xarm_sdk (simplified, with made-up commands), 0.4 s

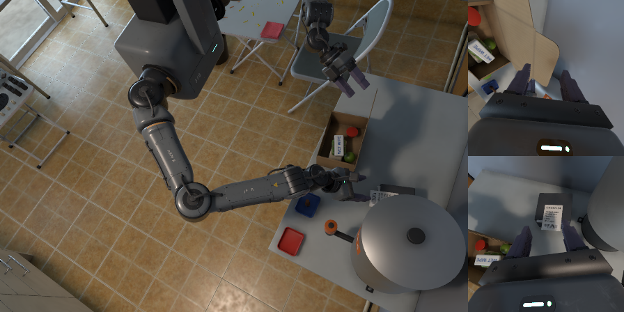R 690 -181 170, 69 34 -64, 44 -90 1, 60. L 579 96 301, 78 -35 -52, 56 1 83, 60. Base. Camera 659 -587 1217, -36 31 -88, 89 41 -22
right.set_servo_cartesian([689.6, -180.9, 169.7, 179.4, -50.0, 26.8])
right.set_gripper_position(546)
left.set_servo_cartesian([579.4, 96.3, 300.8, 122.1, 11.7, 73.4])
left.set_gripper_position(542)
base.move(0.0, 0.0, 0.0)

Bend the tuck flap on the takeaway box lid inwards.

right.set_servo_cartesian([689.1, -180.6, 169.4, 179.5, -50.0, 26.8])
left.set_servo_cartesian([583.8, 88.4, 303.6, 122.2, 12.0, 74.1])
